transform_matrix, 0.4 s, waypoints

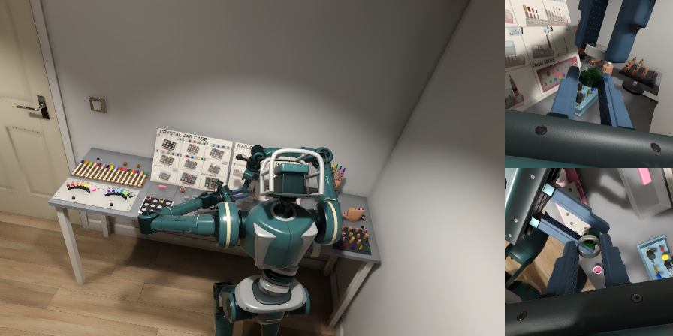R 374 67 231, 0 12 -99, 86 -50 -6, 25. L 375 67 187, 25 -97 0, -97 -25 1, 23. Base. Camera -836 421 1369, 75 -23 -63, -17 -97 16
right matrix: 0.502 0.865 -0.003 0.374 0.858 -0.498 0.124 0.067 0.106 -0.064 -0.992 0.231; gripper: 0.025
left matrix: 0.013 -0.967 0.254 0.375 0.006 -0.254 -0.967 0.067 1.000 0.014 0.003 0.187; gripper: 0.023
base: 0.000 0.000 0.000

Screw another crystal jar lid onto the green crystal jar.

right matrix: 0.499 0.866 0.003 0.375 0.859 -0.495 0.131 0.068 0.115 -0.062 -0.991 0.231; gripper: 0.000
left matrix: 0.013 -0.967 0.254 0.376 0.006 -0.254 -0.967 0.067 1.000 0.014 0.003 0.187; gripper: 0.000
